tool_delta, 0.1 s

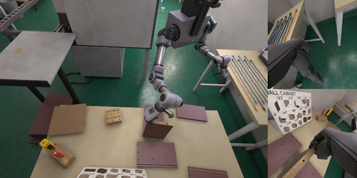R 142 824 355, 17 98 -7, -95 14 -26, 0, tips -4 46 118, 21 52 123, 5 46 64, -12 43 55, -28 41 51. L 913 1028 947, -11 98 18, -53 -21 82, 96, tips 15 12 123, 26 -104 125, 5 -106 125, -16 -106 122, -40 -102 103. Base. Camera 1855, 3 79 61, 100 -3 0

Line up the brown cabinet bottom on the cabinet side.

R496505502503498500500t526542470i497456462m500500500r500499501l500500500 L500500500t500500500i500498499m500500500r500500500l500500500 B500500500
